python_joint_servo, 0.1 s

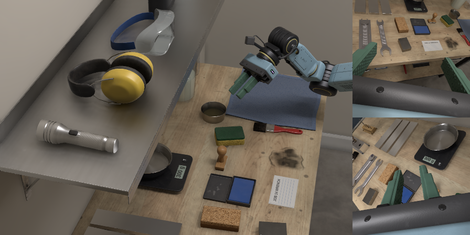R joints -8 51 46 127 -111 80 14, 399 -477 268, 84 10 -54, 0 -98 -18, 28. L joints 46 40 -25 136 -101 75 9, 378 73 303, 35 -80 -49, -91 -42 4, 110. Torso joints 356. Camera 1250 683 1278, -38 -69 -61, -87 49 -1
right.servo_j([-0.133, 0.891, 0.795, 2.212, -1.943, 1.402, 0.240])
right.gripper.move(0.028)
left.servo_j([0.797, 0.696, -0.432, 2.368, -1.767, 1.301, 0.153])
left.gripper.move(0.110)
torso.move(0.356)

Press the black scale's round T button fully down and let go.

right.servo_j([-0.118, 0.908, 0.626, 2.143, -2.118, 1.336, 0.325])
right.gripper.move(0.013)
left.servo_j([0.797, 0.696, -0.432, 2.367, -1.767, 1.301, 0.152])
